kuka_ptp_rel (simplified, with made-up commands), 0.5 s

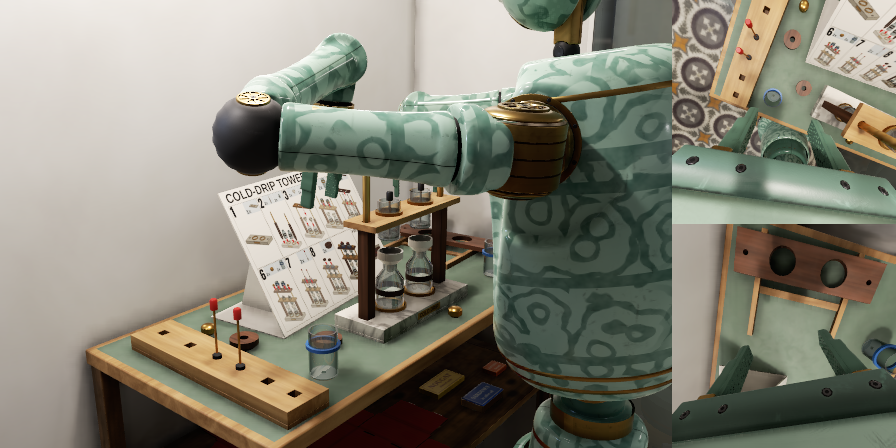R joints 90 64 -85 78 111 -103 119, 531 -492 166, 4 -13 -99, -95 -31 0, 84. L joints 103 39 -77 123 136 -125 129, 419 136 306, 17 0 -99, 1 -100 1, 65. Torso joints 301. Base. Camera -153 1047 564, 49 -83 -27, -86 -51 -2

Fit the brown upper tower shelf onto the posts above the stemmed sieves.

R: PTP_REL {A1 -8.39, A2 -0.13, A3 1.76, A4 -20.93, A5 3.41, A6 9.76, A7 -6.70}
L: PTP_REL {A1 -0.04, A2 0.03, A3 0.02, A4 -0.03, A5 -0.02, A6 0.00, A7 -0.06}
